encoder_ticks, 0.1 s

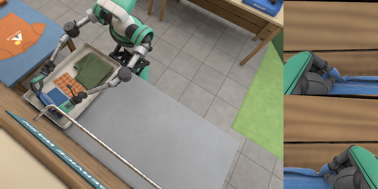R joints 84 23 -82 46 12 -8 106, 835 -125 108, 55 54 -63, 83 -29 48, 0, tips 18 46 122, 22 55 126, 3 48 123, -12 47 122, -27 49 110. L joints 85 18 -83 46 2 -14 117, 835 77 112, 57 -53 -62, -82 -32 -47, 0, tips 16 -52 120, 23 -59 127, 3 -50 123, -13 -49 122, -28 -51 110. Torso joints 194. Base. Camera 749 725 1234, -34 -23 -91, -66 75 6
3004,2313,1120,2572,2187,1962,3250,0,18,46,122,22,55,126,3,48,123,-12,47,122,-27,49,110,3012,2255,1107,2570,2072,1888,3384,0,16,-52,120,23,-59,127,3,-50,123,-13,-49,122,-28,-51,110,194,0,0,2048

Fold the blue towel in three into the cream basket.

2981,2269,1216,2517,2141,1927,3267,0,21,77,103,19,31,114,5,43,120,-12,47,122,-27,49,109,3001,2206,1172,2498,2036,1863,3419,0,20,-76,104,19,-33,115,4,-44,120,-13,-49,122,-28,-51,110,194,0,0,2048
